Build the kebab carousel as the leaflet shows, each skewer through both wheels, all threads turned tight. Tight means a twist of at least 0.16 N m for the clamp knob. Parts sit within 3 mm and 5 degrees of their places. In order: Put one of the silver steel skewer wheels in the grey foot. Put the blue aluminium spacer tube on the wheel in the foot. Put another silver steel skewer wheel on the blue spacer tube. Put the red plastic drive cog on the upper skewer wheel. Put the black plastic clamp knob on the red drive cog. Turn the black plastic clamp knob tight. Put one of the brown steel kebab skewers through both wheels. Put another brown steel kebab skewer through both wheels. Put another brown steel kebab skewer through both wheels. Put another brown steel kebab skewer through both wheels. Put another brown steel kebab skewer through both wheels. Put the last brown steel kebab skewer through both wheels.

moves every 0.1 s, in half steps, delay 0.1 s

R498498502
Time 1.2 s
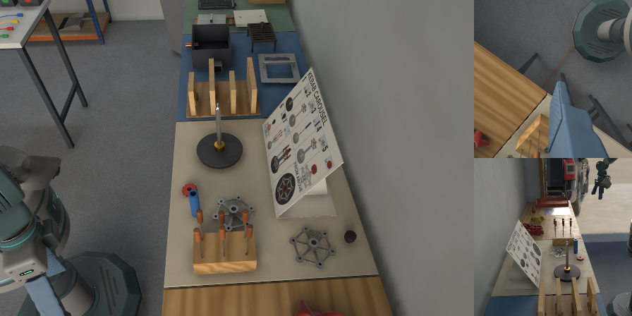C549 R417659319499600500457500590090e355544369

R496492502
R496480502e500484498
R496464500e502466498
R498450500e502454498
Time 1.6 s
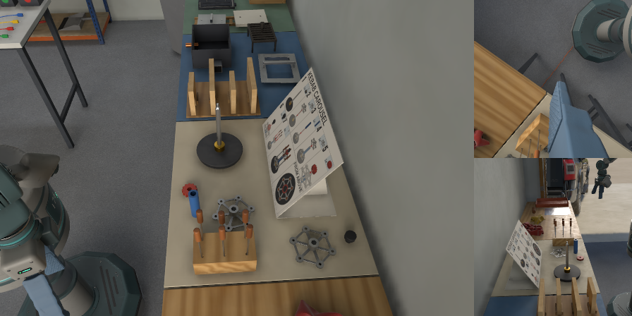C549 R417655319499600500457500590090e354540370

R498444502e498454502
R498448502e498456502
R496452502e500458500
R496458500e502458498
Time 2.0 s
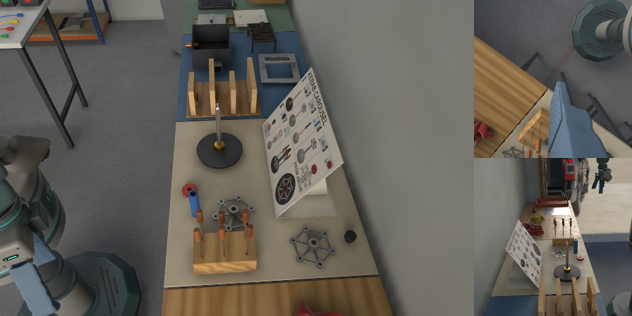C549 R417645319499600500457500590090e354531370

R498454500e502458498
R498456502e502458498
R498458502e502458498
R496468502e507460495
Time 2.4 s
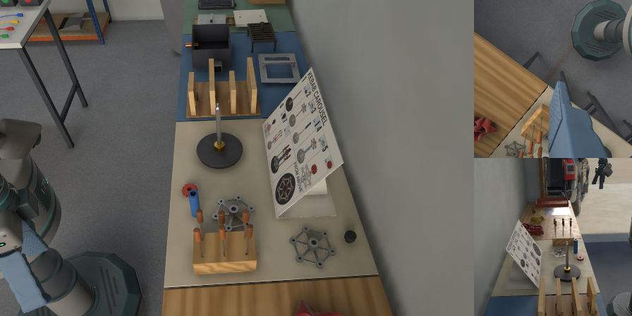C549 R417636319499600500457500590090e354522370

R496482502e507474495
hold
R496498502
hold
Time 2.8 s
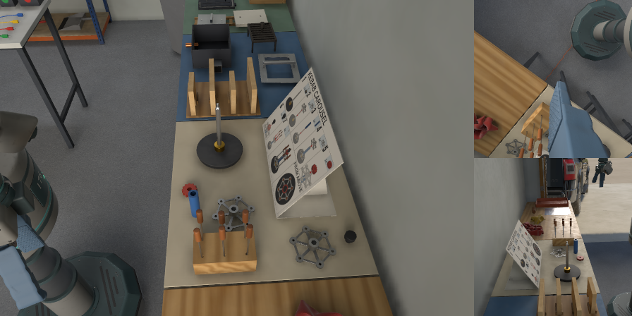C549 R417635319499600500457499590090e355519369

hold
hold
B504505500
B513514500
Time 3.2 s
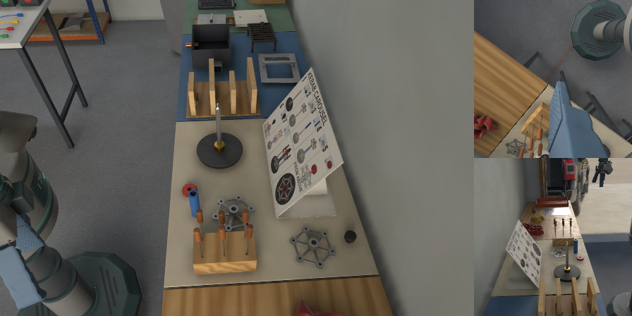C549 R417634319499600500457499590090e355519370

B524525500
B533535500
B538541500
B541544501
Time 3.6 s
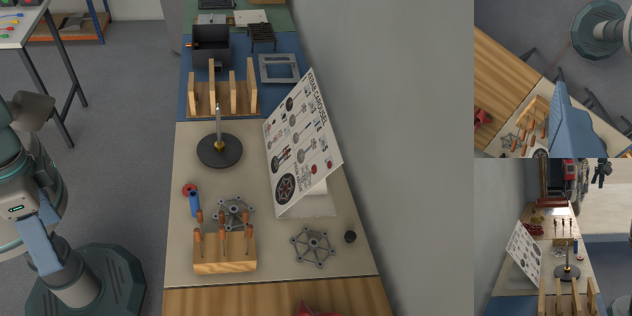C549 R422634337499600500457500590090e360519388

B540543501
B536539500
B529531500
B519521500
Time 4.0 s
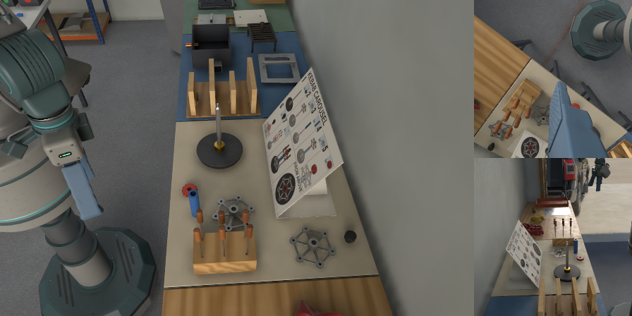C549 R430634358499600500457500590090e367519408

hold
hold
hold
hold
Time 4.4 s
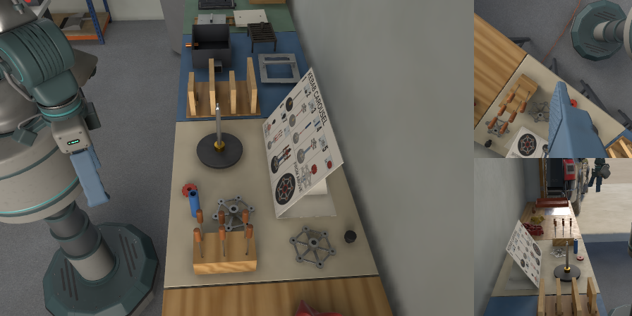C549 R430634360499600500457499590090e368519411

hold
hold
hold
hold
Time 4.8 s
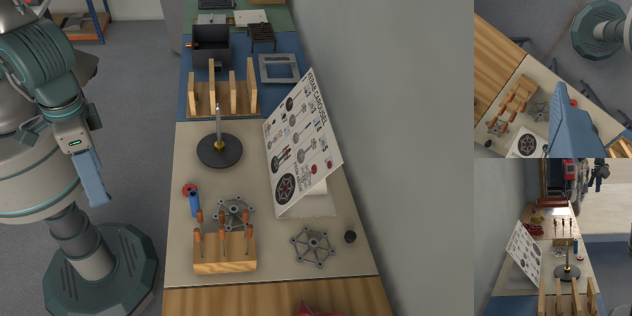C549 R430634361499600500457500590090e368519411

hold
hold
hold
R514498503501504494460
R534500507501508488460
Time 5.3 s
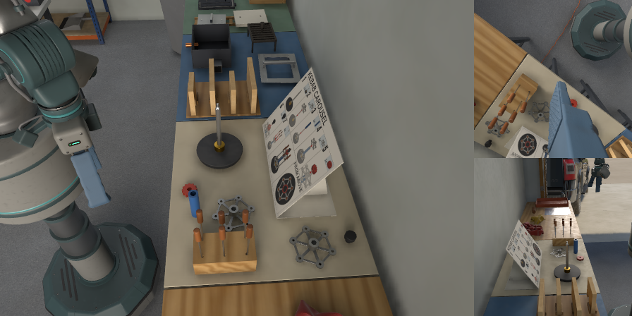C549 R431634361500600500457500591090e368519411

R559512515502512482460
R580526525502516478477
R593538533504516476500
R595546539504516476500
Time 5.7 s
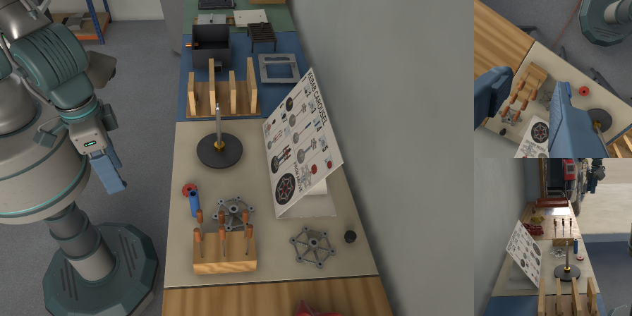C549 R444638364512599501467503594046e374521409

R591552542504516478500
R586554546506518480500
R582558548506520480500
R580562549506522480500
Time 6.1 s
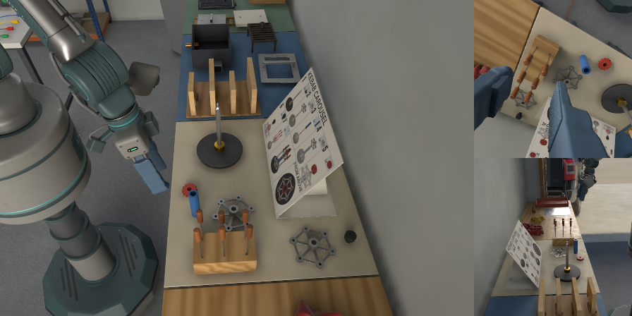C549 R464650373525597502479503598046e386526407

R574566549504524482500
R570570548501526484500
R562578550501528486500
R556582549499530486500
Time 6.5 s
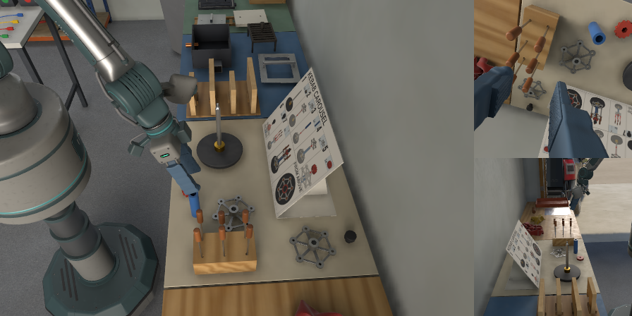C549 R479665382535593498497503600046e400533407

R550584549499532486500
R543584552497532486500
R539582558497532484500
R538578564498530482500
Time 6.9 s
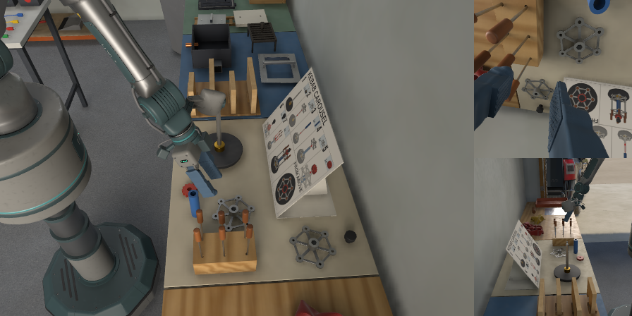C549 R489683392542590488520503598046e416545413

R534578567498528480500
R524580568496530480500
R512582563494530479500
R501580556490530479500
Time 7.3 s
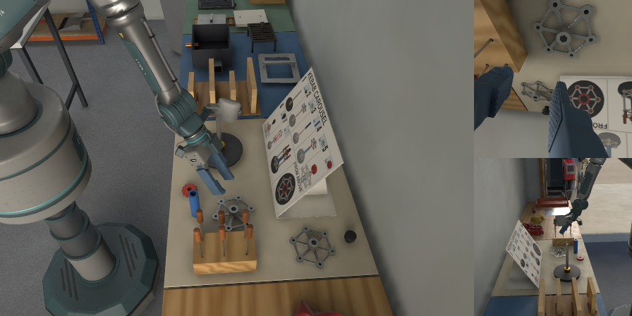C549 R496700406549584476542502591046e430560425

R492574541486530479500
R487566529484530478500
R487556509486528481500
R491544491487526483500
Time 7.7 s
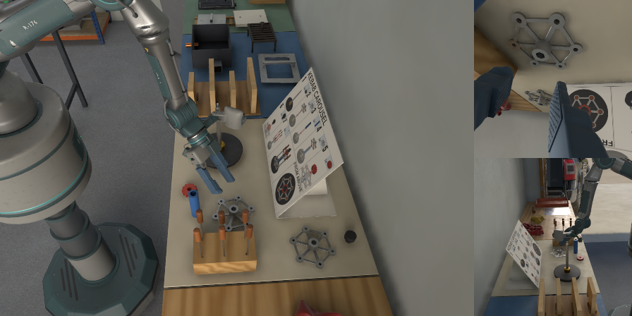C549 R495716413553573457560503580046e439578440

R496528480491520487500
R498516480495514491500
R497506486
R496500496498502498500
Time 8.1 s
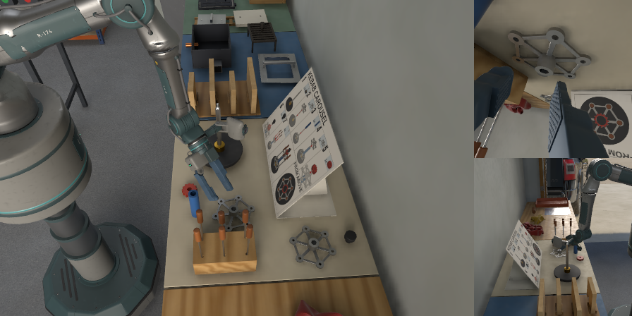C549 R495722410552566446571501571046e442586442

R498496500
hold
hold
hold
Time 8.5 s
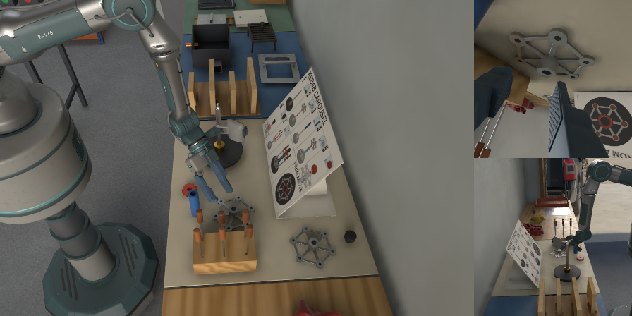C549 R495722409553565446571501571046e442586442

R496496500
R496494502
hold
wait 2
R507506493
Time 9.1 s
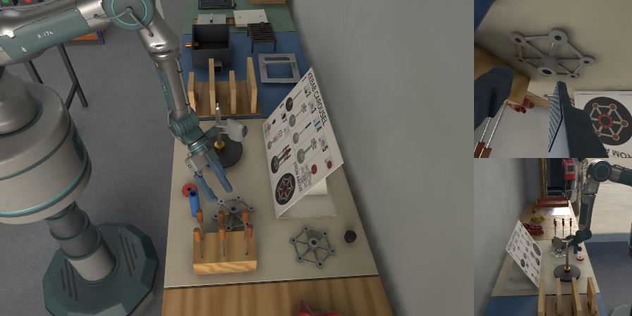C549 R495721409553565446571502571046e442586442

R518516484502500500500
R530526475
R537530471
R533530473
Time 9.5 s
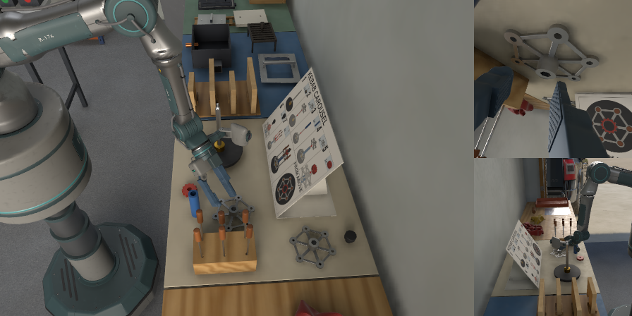C549 R499726405552566446571501570046e444591437

R522526478
R513522485
R507518489
R503510494
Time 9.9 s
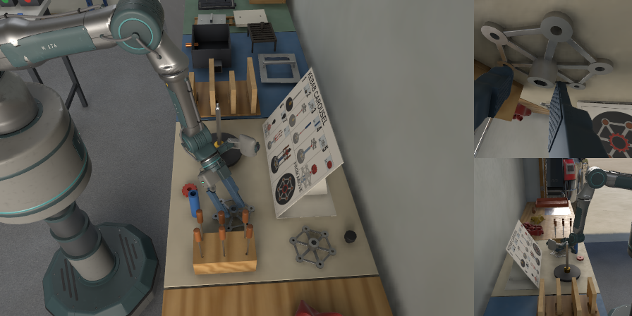C549 R504732401552566446571501570046e446598434

hold
R498496500
hold
R498496500500500500460
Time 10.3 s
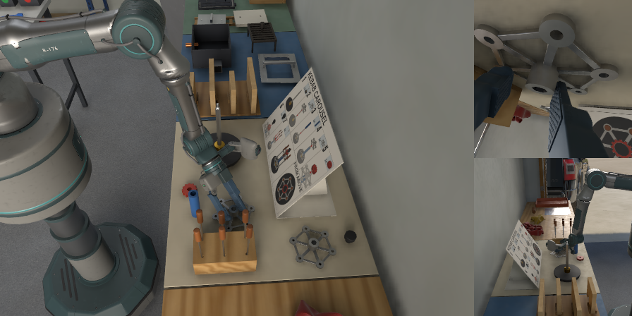C549 R505733400552566446571501571046e446598434

R498496502500500500460
R498496502500500498460
R498496502500500498471
hold
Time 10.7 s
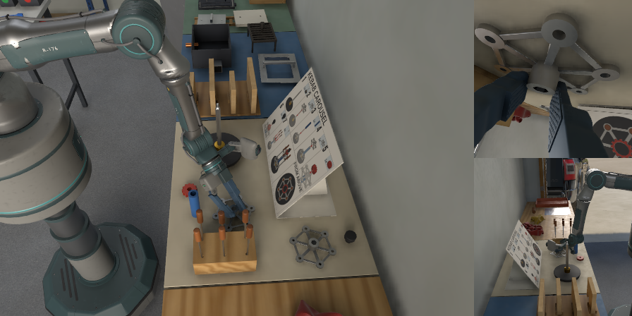C549 R505733400553566446571501571029e446598434

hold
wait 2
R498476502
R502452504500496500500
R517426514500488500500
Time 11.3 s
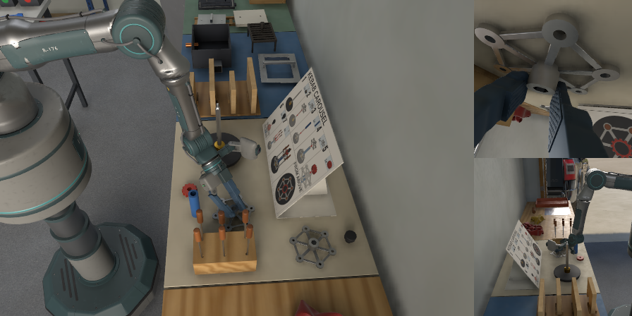C549 R505730400553566447571500571029e445594434

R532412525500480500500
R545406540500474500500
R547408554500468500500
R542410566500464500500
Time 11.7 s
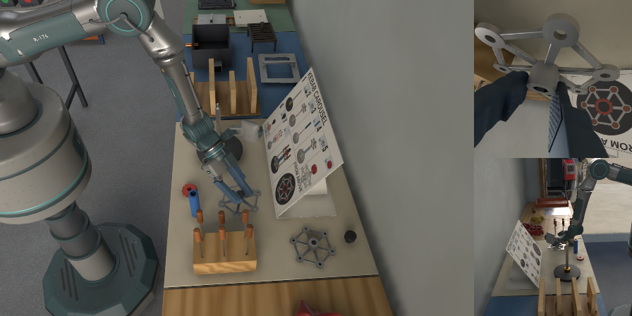C549 R512713407560566456559501581028e440579434

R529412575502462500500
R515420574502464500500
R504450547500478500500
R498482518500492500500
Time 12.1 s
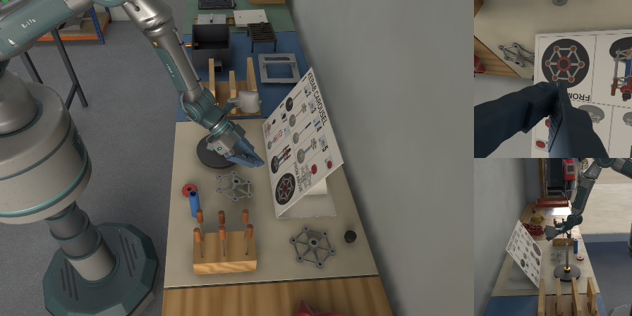C549 R518696421570566473536500593000e434566436

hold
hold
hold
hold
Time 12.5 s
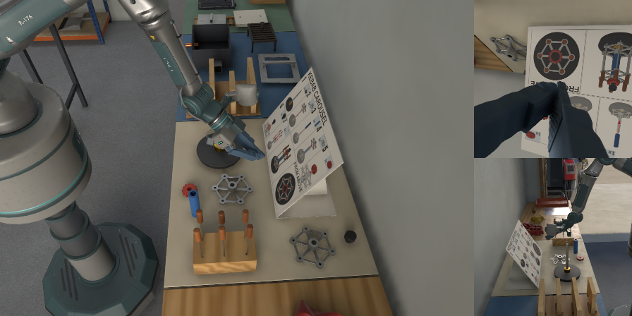C549 R519696422570566474535500594000e434566436

R484488505500494500540
R465482509500486500540
R439484513500478502540
R419494513500472502540
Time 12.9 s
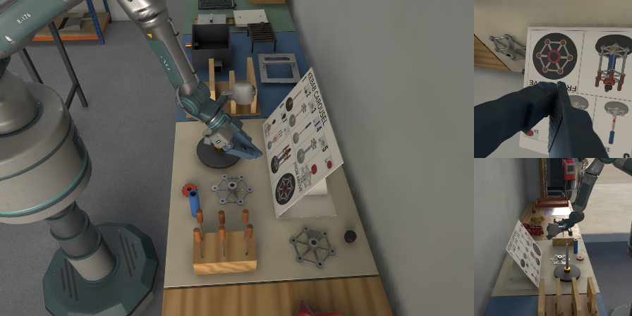C549 R514694423571566478529500596007e431562434

R407512512500466504527
R407532512502462504500
R419554509502462504500
R433572504502462504500
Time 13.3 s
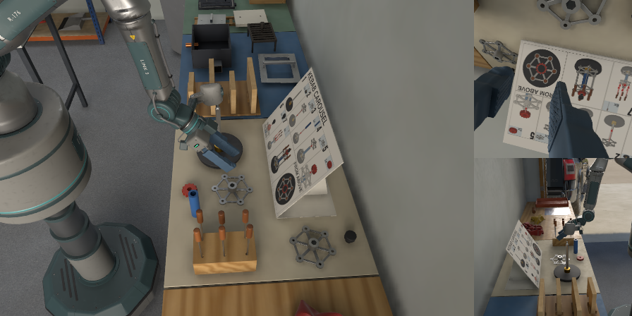C549 R496698426573568496505501600046e431562427

R458586502500466504500
R480586500500470502500
R500568502500480502500
R506546503500488502500
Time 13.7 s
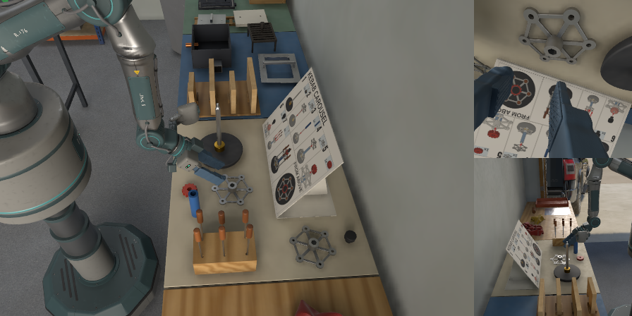C549 R489716426570570513481500598046e439577417

R504520504
R498504502500498500500
hold
R498496500
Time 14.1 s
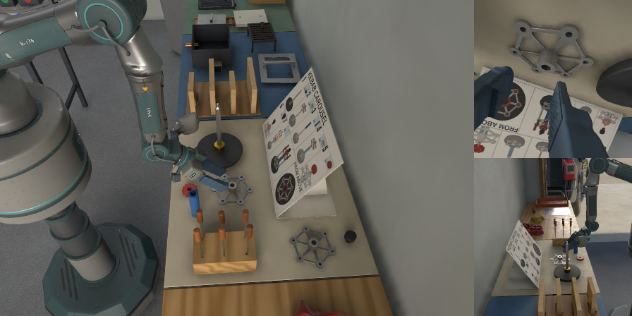C549 R490720426570570516478500597046e440580417

R500500502
R508508505
R517520508
R529532511
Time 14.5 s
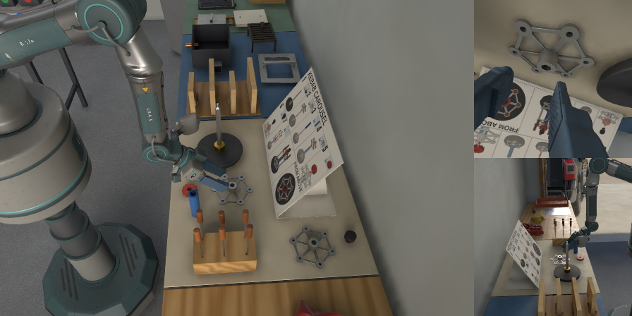C549 R491721427570570516478500597046e441582417

R535538513
R531536511
R524530506
R516522503
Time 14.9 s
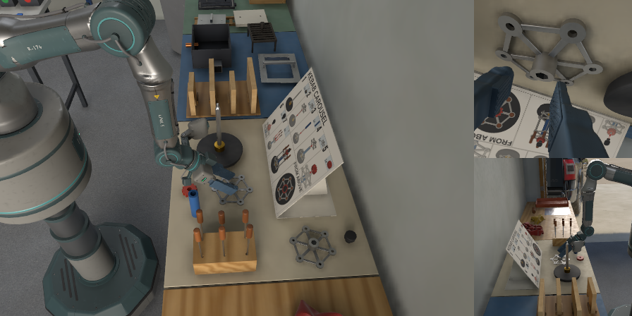C549 R498729429569570516478500597046e444590419

R512518501
R506510501
hold
hold
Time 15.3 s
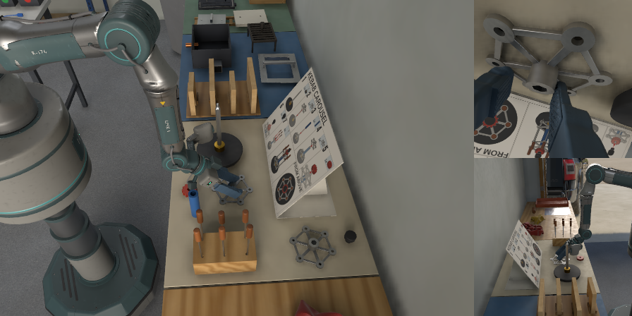C549 R501733429570570516478500597046e444593420

hold
R498496502
hold
hold
R498496502
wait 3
R498498502500500500460
R498498502500500500460
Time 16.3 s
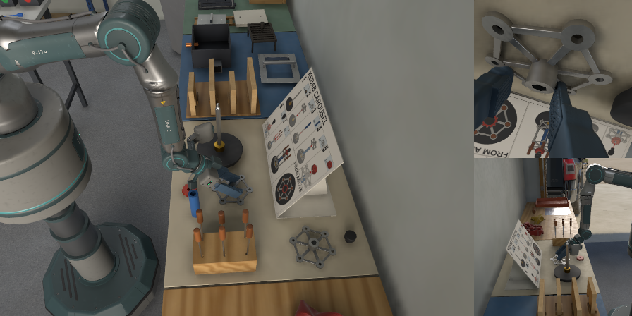C549 R501733429569570516478500597046e444593420

R498498500500500500460
R498496500500500500460
R498496500500500500473
hold
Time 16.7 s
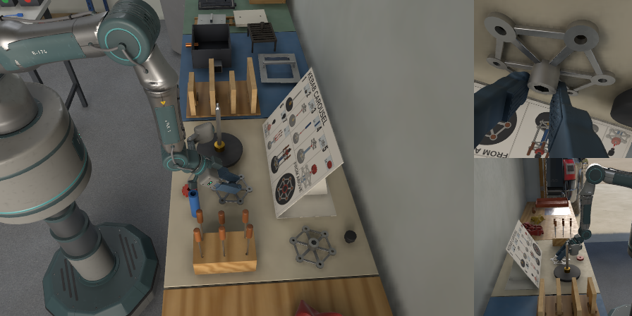C549 R501733429569570516478500597027e444593420

hold
hold
hold
R496496502
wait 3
R498476500
R494454501500498500500
